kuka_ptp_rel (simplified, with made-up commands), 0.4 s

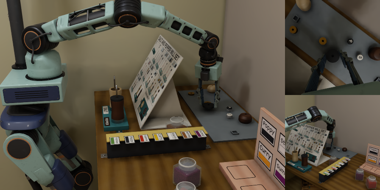R joints 27 69 46 65 -40 54 -38, 700 -14 52, 13 16 -98, 79 -61 1, 51. Torso joints 374. Base. Camera 235 -1287 599, 13 92 -36, 99 -14 -1

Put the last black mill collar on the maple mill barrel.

PTP_REL {A1 3.13, A2 -7.14, A3 5.33, A4 2.75, A5 1.75, A6 6.96, A7 -4.09}
GRIP(45.3)
